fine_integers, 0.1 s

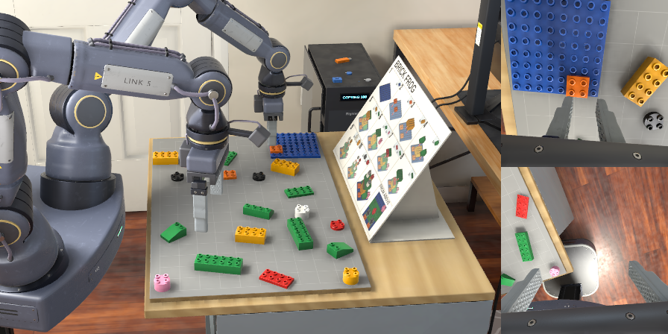R 422 -160 288, 0 0 -100, 0 -100 0, 110. L 426 541 62, 1 0 -100, 22 -98 0, 29. Base. Camera 689 -1326 1031, -15 86 -49, 99 17 1
42161,-15997,28758,31395,-2,-35,11000,42596,54113,6230,31197,3476,102,2876,0,0,0

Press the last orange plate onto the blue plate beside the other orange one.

42161,-16022,28744,31401,-1,-4,11000,39392,49169,7333,31164,3886,-45,2876,1,-9,-5
